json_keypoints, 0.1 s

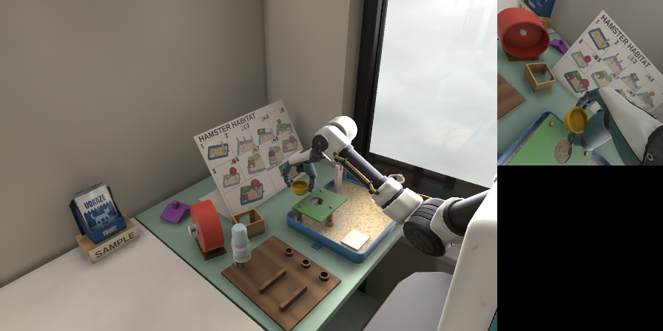R 565 -341 124, 1 0 -100, 99 16 1, 50, tips 15 14 125, 24 79 126, 6 79 125, -10 41 57, -22 41 52. Base. Camera 44 332 689, 64 -58 -50, -70 -71 -7
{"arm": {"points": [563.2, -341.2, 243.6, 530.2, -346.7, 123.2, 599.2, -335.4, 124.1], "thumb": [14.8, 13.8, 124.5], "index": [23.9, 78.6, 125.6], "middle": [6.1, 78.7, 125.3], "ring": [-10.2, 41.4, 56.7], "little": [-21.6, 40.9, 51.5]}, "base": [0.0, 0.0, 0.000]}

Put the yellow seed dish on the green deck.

{"arm": {"points": [528.4, -359.7, 238.8, 502.2, -364.8, 118.6, 556.1, -352.1, 119.0], "thumb": [15.7, 25.2, 123.3], "index": [23.5, 73.2, 125.1], "middle": [5.9, 72.0, 124.1], "ring": [-10.2, 43.4, 55.8], "little": [-21.6, 41.9, 50.5]}, "base": [-0.2, 0.0, 0.000]}
